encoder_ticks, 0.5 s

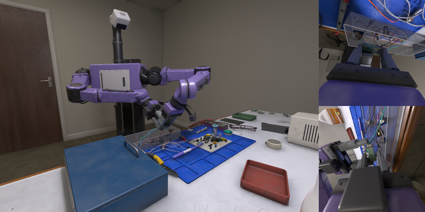R joints 72 -20 80 90 -3 78 -37, 335 329 76, 55 62 -56, -34 -45 -83, 30. L joints 155 88 14 111 90 105 37, 356 337 78, -31 -49 -82, 80 -60 6, 54. Torso joints 642. Camera 1009 419 294, -97 -15 -19, -15 99 -1
2872,1823,2958,3072,2018,2932,1626,30,3810,3045,2212,3314,3068,3242,2467,54,642

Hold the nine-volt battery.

2872,1822,2958,3071,2018,2932,1625,0,3810,3045,2212,3314,3068,3242,2467,49,642
